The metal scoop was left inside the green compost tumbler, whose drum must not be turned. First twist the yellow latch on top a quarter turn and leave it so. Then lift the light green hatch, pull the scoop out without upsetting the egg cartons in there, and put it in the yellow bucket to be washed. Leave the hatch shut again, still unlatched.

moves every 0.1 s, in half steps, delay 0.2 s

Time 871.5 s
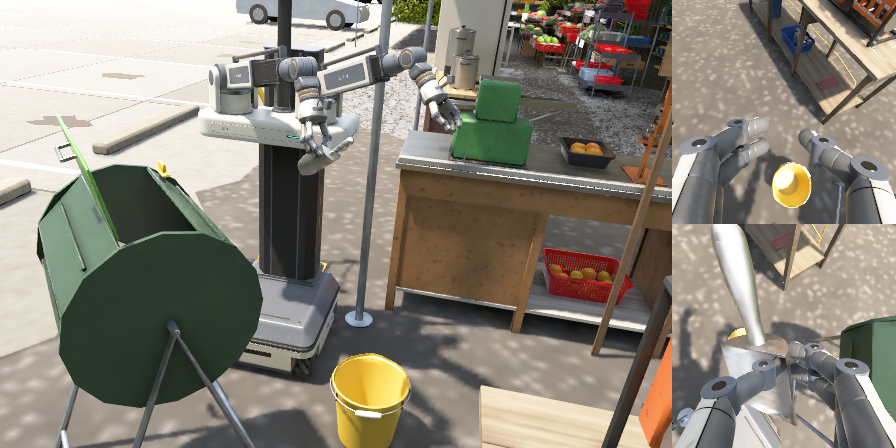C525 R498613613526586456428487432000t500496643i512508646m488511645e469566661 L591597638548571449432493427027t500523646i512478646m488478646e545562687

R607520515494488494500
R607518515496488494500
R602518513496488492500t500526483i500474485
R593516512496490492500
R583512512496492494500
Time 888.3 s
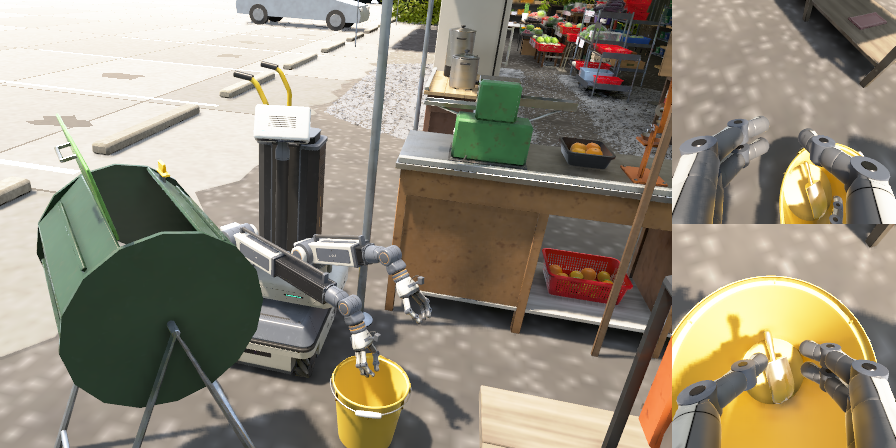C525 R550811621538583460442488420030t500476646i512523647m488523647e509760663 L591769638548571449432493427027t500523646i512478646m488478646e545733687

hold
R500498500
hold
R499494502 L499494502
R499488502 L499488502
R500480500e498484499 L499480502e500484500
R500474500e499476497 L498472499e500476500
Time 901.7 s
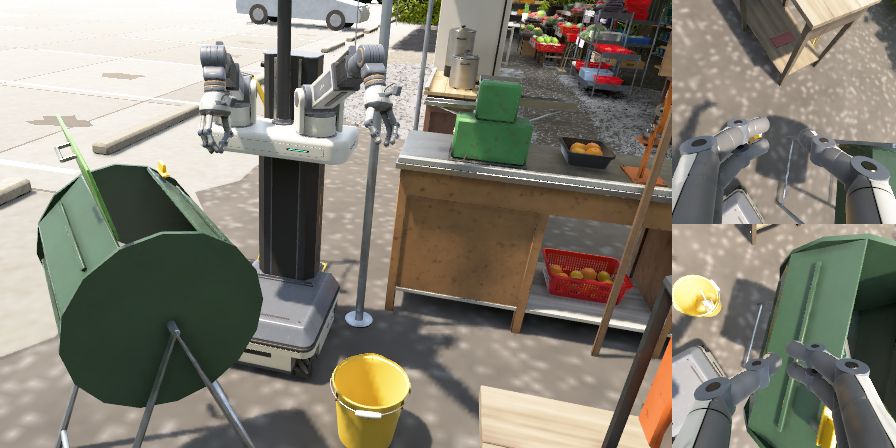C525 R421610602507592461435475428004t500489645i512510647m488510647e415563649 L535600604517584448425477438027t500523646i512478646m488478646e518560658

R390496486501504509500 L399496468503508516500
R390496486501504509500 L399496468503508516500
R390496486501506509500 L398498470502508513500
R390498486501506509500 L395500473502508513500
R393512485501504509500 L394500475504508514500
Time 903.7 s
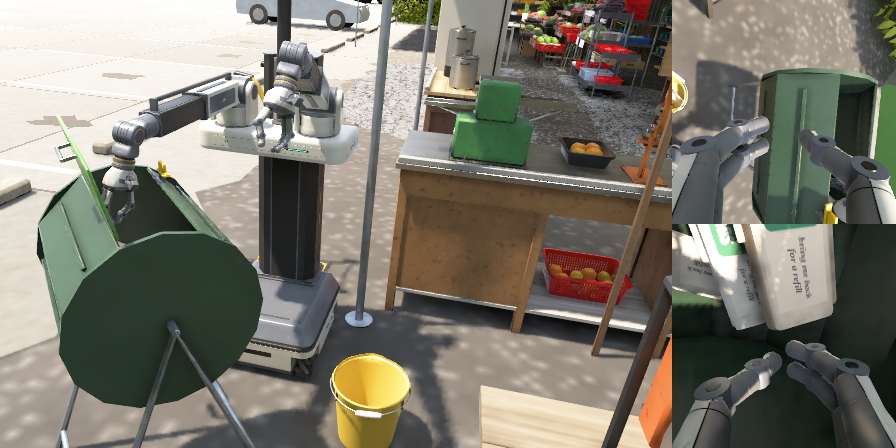C525 R349666592478595478438469428004t500489645i512510647m488510647e369609630 L461602585480586454425456450027t500523646i512478646m488478646e477558636

R485516499
hold
hold
hold
hold
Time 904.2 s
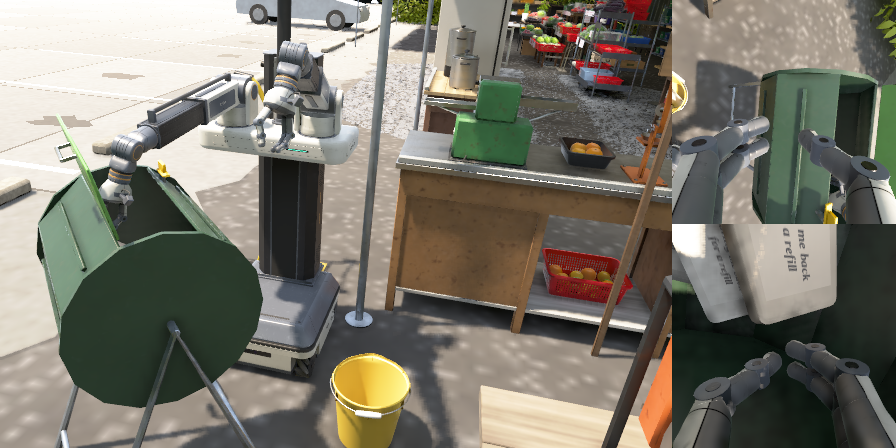C525 R344672591472593478440465428004t500489645i512510647m488510647e369614629 L461602585480586454425456450027t500523646i512478646m488478646e477558636

hold
hold
R501496504 L503496503
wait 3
R493520491494498504500
R487542483491498507500
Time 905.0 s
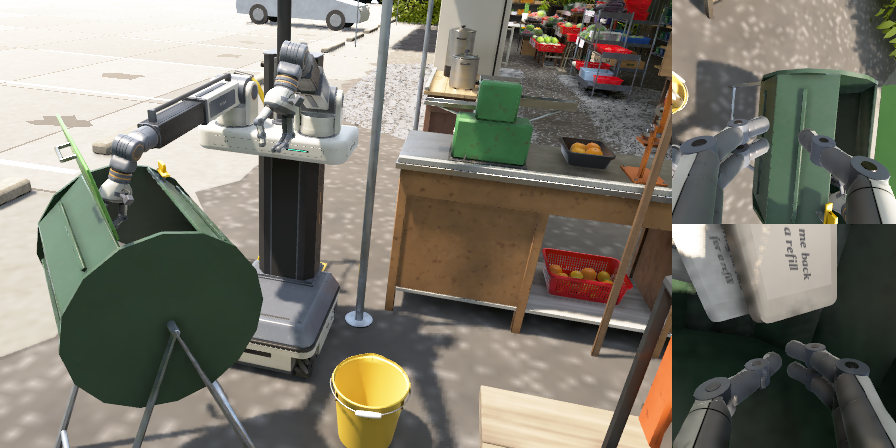C525 R344672592472593478440465428004t500489645i512510647m488510647e369614629 L462602585480586454425456450027t500523646i512478646m488478646e477558636

R488550485492500506500
R496540492495500502500
R503522497496500499500
R509508499498500495500
R514498503498500493500
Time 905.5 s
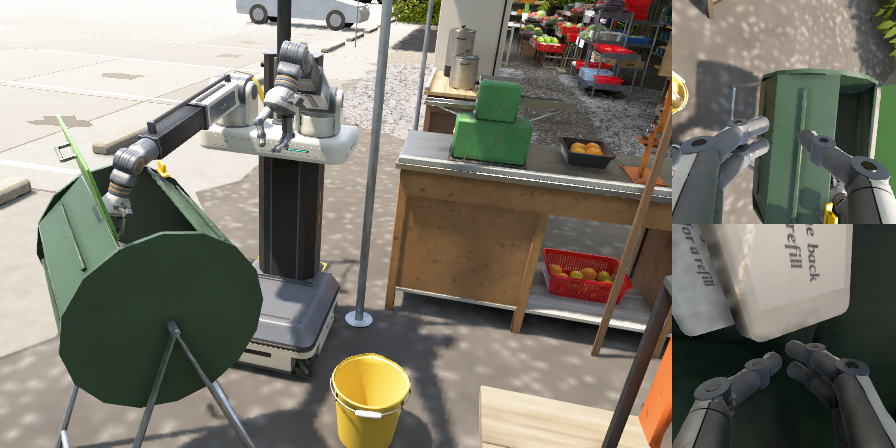C525 R342681588468591473442459429004t500489645i512510647m488510647e368622629 L462602585480586454425456450027t500523646i512478646m488478646e477558636

R516496508501500492500
R519494511503500491500
R521496512507500487500
R523496512507500487500
R523496512507500487500
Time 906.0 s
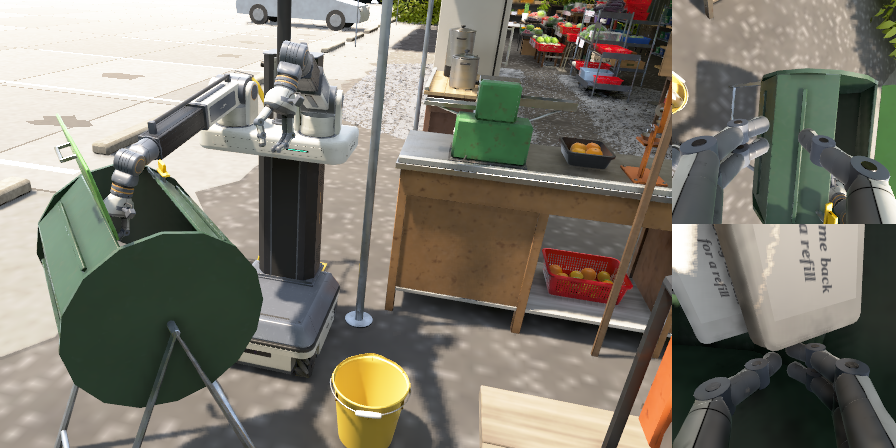C525 R346682590475593474439464429004t500489645i512510647m488510647e369623629 L462602585480586454425456450027t500523646i512478646m488478646e477558636

R524496511504500489500
R518496509503500491500
R513496507
hold
hold
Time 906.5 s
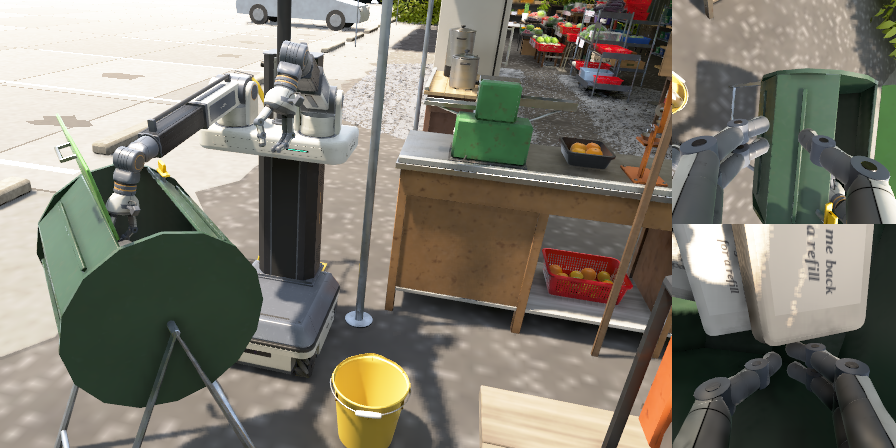C525 R352682592484596478436473428004t500489645i512510647m488510647e369621629 L462602585480586454425456450027t500523646i512478646m488478646e477558636

hold
R502476507503500499500t500491500i500509499m500508500
R502454511t500483500i500520499m500517500
R507428515503502499500t500482500i500521499m500518500
R514414515501504496500i500513500
R520398509499506491500
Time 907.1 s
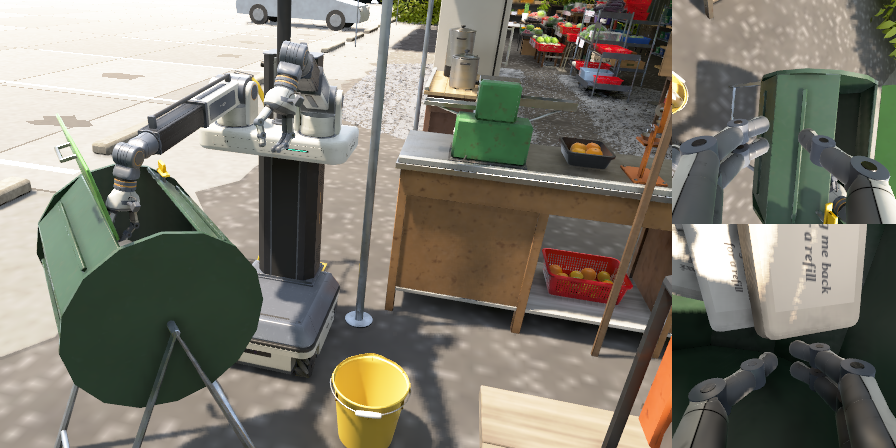C525 R352678593485597480436475427017t500482645i512517646m488516647e369617629 L462602585480586454425456450027t500523646i512478646m488478646e477558636

R523392506498508489500
R521388506496508488500
R521386506493508489500
R515384505491508490500
R511386504491508490500
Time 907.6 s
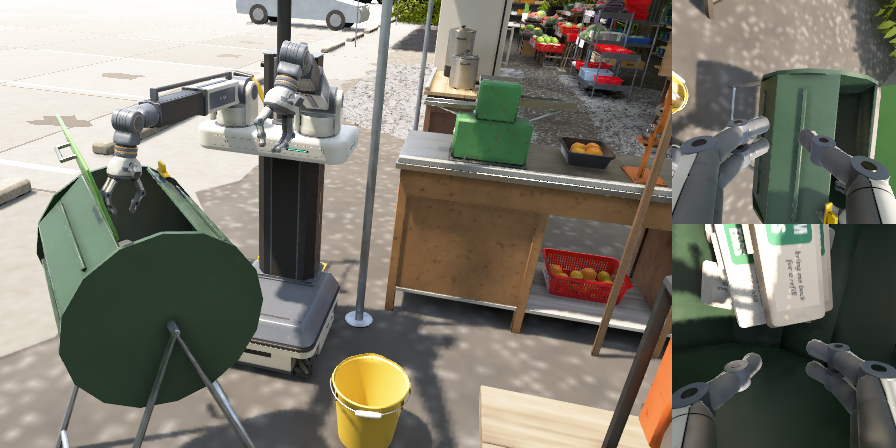C525 R357653595490597479431478431042t500470645i512529646m488529647e370596632 L462602585480586454425456450027t500523646i512478646m488478646e477558636

R507386505489506490500
R502386507485506488500
R493386513481506487500
R484388515480504484500
R474390518477500481500
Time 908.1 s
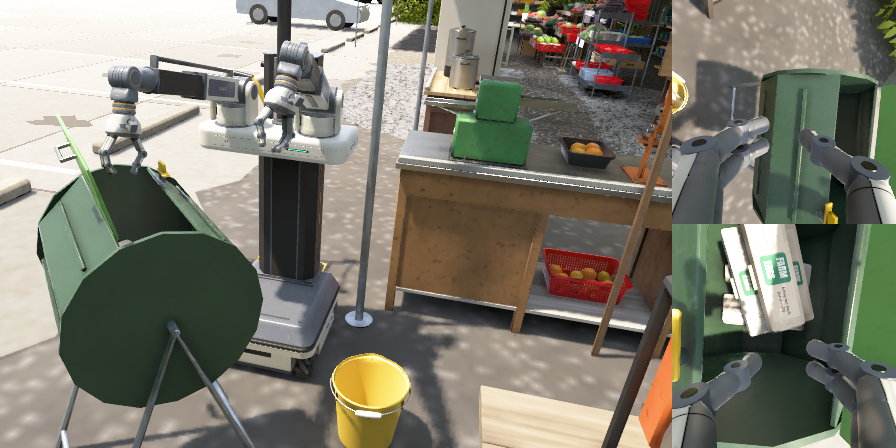C525 R360624596498595470425478438042t500470645i512529646m488529647e369572638 L462602585480586454425456450027t500523646i512478646m488478646e477558636

R467392520473500480500
R464394523469500478500
R460396524469500478500
R446404519470498477500
R431416509470498477500
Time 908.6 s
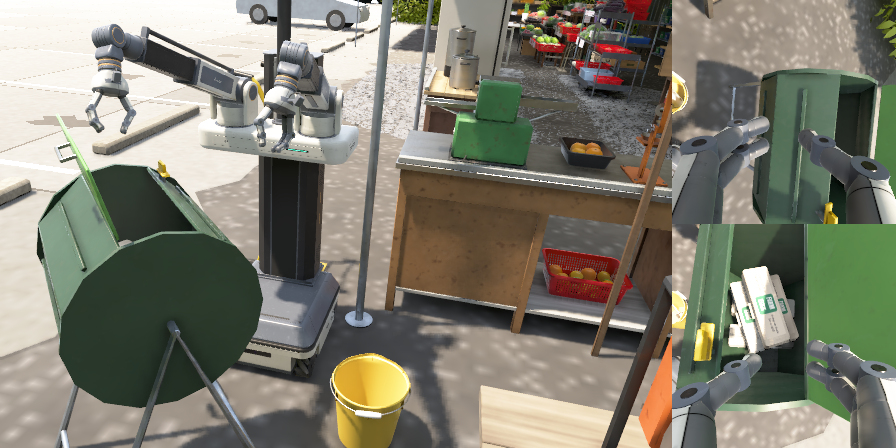C525 R354596600512586450420478444042t500470645i512529646m488529647e356554651 L462602585480586454425456450027t500523646i512478646m488478646e477558636

R417444496475500481500
R409468487479500486500
R413488482483500490500
R421498483486500491500
R440516483490500492500
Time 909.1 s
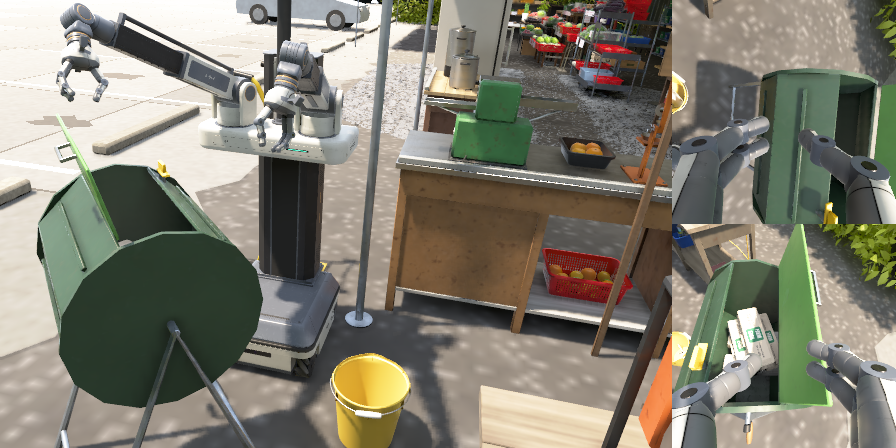C525 R336578600526569432417480448042t500470645i512529646m488529647e334547660 L462602585480586454425456450027t500523646i512478646m488478646e477558636

R460528486493500495500 L501498503
R485536488
R498532493
R503520497
R502506501
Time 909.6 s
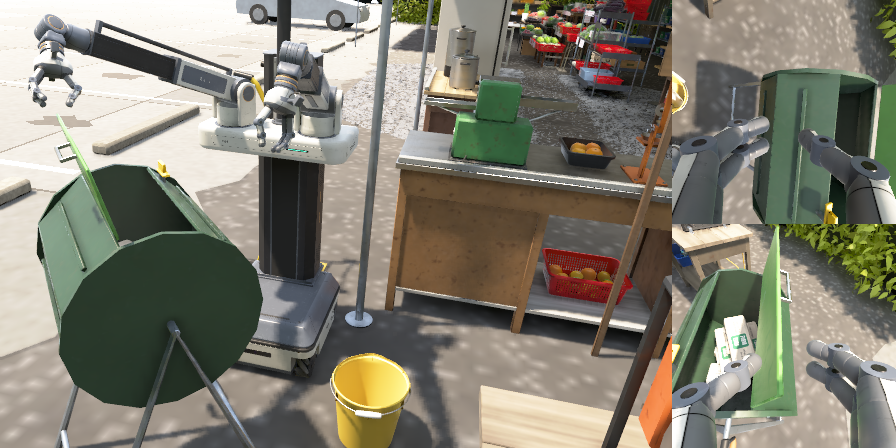C525 R322583596530562427416481449042t500470645i512529646m488529647e319554658 L462602585480586454425456450027t500523646i512478646m488478646e477558636

hold
hold
R506512500501500496500t500504500i500497500m500496500
R510530495502500494500t500511500i500489500m500489500
R511538493505500493500t500505500i500496501m500496500
R510536495504500495500t500504499i500497500m500496499
